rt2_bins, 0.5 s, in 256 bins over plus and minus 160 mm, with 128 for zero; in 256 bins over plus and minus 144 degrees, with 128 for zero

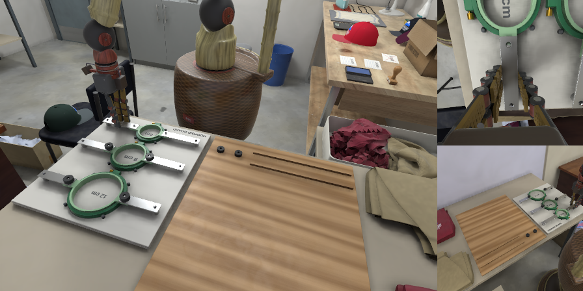R 451 -84 53, 0 0 -100, 93 36 1, 25. Base. Camera 832 615 559, -62 -45 -64, -61 79 4

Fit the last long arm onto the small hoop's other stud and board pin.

0 128 127 127 128 128 128 181 128 128 128
